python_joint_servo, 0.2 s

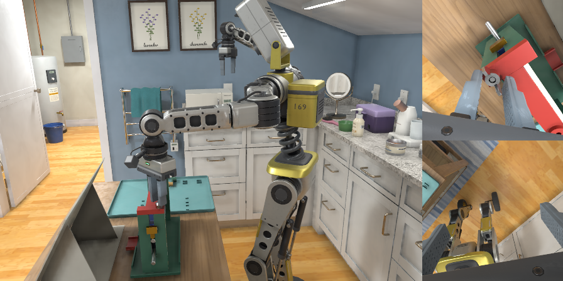R joints 124 51 -87 99 -62 115 -125, 380 -238 482, 0 0 -100, 0 -100 0, 110. L joints 86 117 -89 82 -88 88 -141, 157 676 234, 0 0 -100, 96 -29 0, 25. Torso joints 472. Base. Camera -360 1332 635, 45 -84 -28, -88 -47 -2
right.servo_j([2.168, 0.883, -1.517, 1.725, -1.082, 2.002, -2.180])
right.gripper.move(0.110)
left.servo_j([1.500, 2.043, -1.557, 1.439, -1.534, 1.530, -2.468])
left.gripper.move(0.025)
torso.move(0.472)
base.move(0.000, 0.000, 0.000)

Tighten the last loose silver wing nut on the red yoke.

right.servo_j([2.169, 0.883, -1.517, 1.726, -1.082, 2.002, -2.179])
left.servo_j([1.499, 2.041, -1.556, 1.439, -1.534, 1.530, -2.483])
left.gripper.move(0.038)
